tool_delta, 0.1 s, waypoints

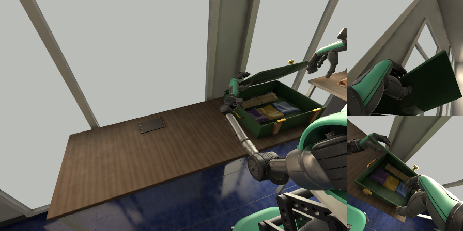R 600 354 658, 4 99 -13, -29 13 95, 55, tips 15 12 125, 21 82 125, 4 82 125, -12 82 122, -27 84 110. L 372 435 804, 90 -13 42, 38 69 -62, 25, tips 15 -27 124, 21 -67 125, 4 -66 125, -12 -67 122, -28 -68 109. Base. Camera 700, -5 63 77, 100 8 0

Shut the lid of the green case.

R500500500499500500499t500499500i500500499r500500500l500500500 L502516498496502508497t501497499i500500500m500500500r500500500l500500500 B500500500
